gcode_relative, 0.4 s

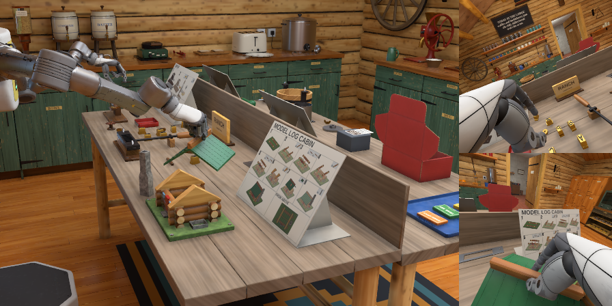R 705 -481 221, 32 28 -90, 74 -67 5, 4, tips 16 36 134, 17 62 135, 7 48 68, -11 47 60. L 582 349 274, 33 -24 -91, -94 -5 -33, 20, tips 14 -25 134, 17 -76 135, 7 -47 80, -11 -44 71. Base. Camera 168 -2076 729, 36 88 -32, 93 -38 0

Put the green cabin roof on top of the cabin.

T1 G91 G1 X-35.5 Y-55.7 Z25.9 A-0.1 B0.1 C16.1 S0.3
T1 M100 (thumb) 0.0 0.9 -0.1
T2 G91 G1 X0.0 Y-0.6 Z0.2 A0.0 B0.0 C0.0 S20.0
